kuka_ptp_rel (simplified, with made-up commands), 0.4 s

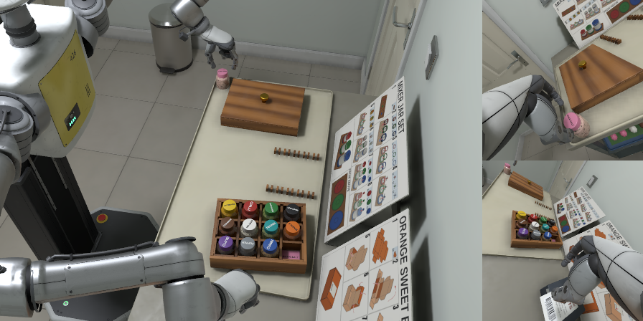R joints 74 90 -75 98 124 -53 -41, 614 -442 195, -1 0 -100, 57 82 -1, 32, tips 13 17 134, 16 84 135, 7 47 80, -11 44 72. L joints 80 113 -106 130 -134 32 -114, 425 443 93, 6 0 -100, -100 -6 -6, 35, tips 13 -15 134, 16 -85 135, 6 -47 80, -11 -43 71. Torso joints 743. Base. Camera 694 -827 1099, -11 64 -76, 99 16 0

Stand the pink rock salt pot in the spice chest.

R: GRIP(31.5)
L: PTP_REL {A1 0.00, A2 -0.16, A3 0.05, A4 0.24, A5 -0.38, A6 0.28, A7 0.53}
L: GRIP(34.3)
